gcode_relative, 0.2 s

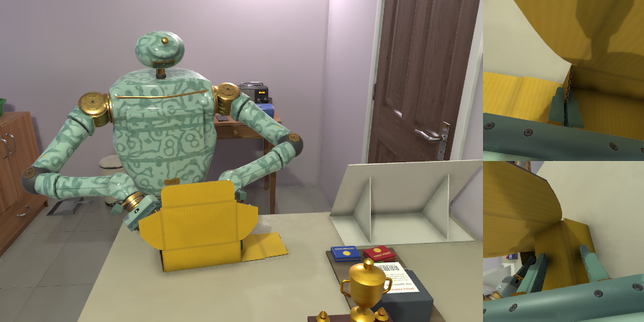R 513 -67 861, 61 51 -61, -5 -74 -67, 53. L 556 154 816, 73 -7 -68, -10 -100 0, 2. Base. Camera 1532 -89 1490, -90 24 -37, 26 96 -2

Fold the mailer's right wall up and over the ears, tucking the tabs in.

T1 G91 G1 X0.3 Y4.5 Z-5.0 A-8.3 B0.6 C-0.1 S48.5
T2 G91 G1 X0.0 Y0.0 Z0.0 A0.0 B0.0 C0.0 S0.0
